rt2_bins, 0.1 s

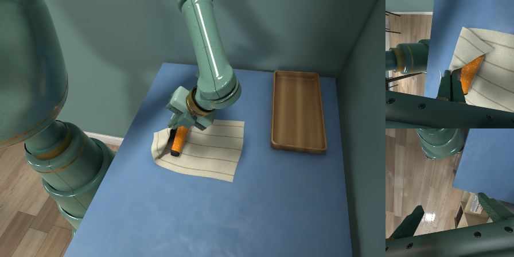R 348 12 262, 0 0 -100, 0 100 0, 110. L 91 375 79, -32 -54 -78, 40 67 -63, 2. Base. Camera 509 384 593, -60 6 -80, 23 97 -11

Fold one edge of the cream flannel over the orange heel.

0 128 128 128 128 128 128 0 135 139 126 126 129 128 255 128 128 128
